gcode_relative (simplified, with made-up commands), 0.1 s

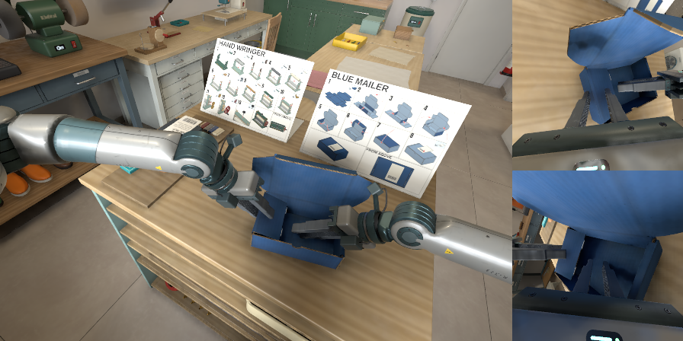R 568 -67 27, 20 71 -68, 16 -70 -69, 24. L 571 41 65, 26 -49 -83, -17 -87 46, 37. Base. Camera 188 2 576, 71 12 -69, 22 -97 6

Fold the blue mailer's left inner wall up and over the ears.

T1 G91 G1 X0.0 Y0.0 Z0.0 A0.0 B0.0 C0.0 S26.3
T2 G91 G1 X2.3 Y-1.3 Z-4.5 A3.0 B-0.2 C1.0 S36.0
